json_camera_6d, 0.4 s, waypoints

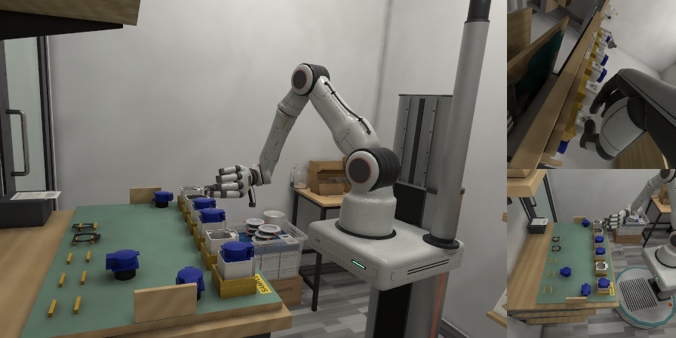R -162 78 1165, -94 11 -33, 34 7 -94, 4, tips 25 47 154, 26 85 156, 9 62 101, -13 57 90, -31 56 81. Base. Camera 380, 5 -98 -19
{"arm": {"position": [-0.162, 0.078, 1.165], "rotation": [0.079, 0.992, 0.101, 0.335, 0.069, -0.940], "gripper": 0.004, "thumb": [0.025, 0.047, 0.154], "index": [0.026, 0.085, 0.156], "middle": [0.009, 0.062, 0.101], "ring": [-0.013, 0.057, 0.090], "little": [-0.031, 0.056, 0.081]}, "base": [0.000, 0.000, 0.000]}

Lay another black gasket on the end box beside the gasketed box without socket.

{"arm": {"position": [-0.165, 0.005, 1.137], "rotation": [-0.099, 0.927, 0.362, 0.466, 0.365, -0.806], "gripper": 0.003, "thumb": [0.024, 0.049, 0.154], "index": [0.026, 0.085, 0.156], "middle": [0.009, 0.062, 0.105], "ring": [-0.014, 0.057, 0.093], "little": [-0.030, 0.056, 0.083]}, "base": [0.000, 0.001, 0.000]}
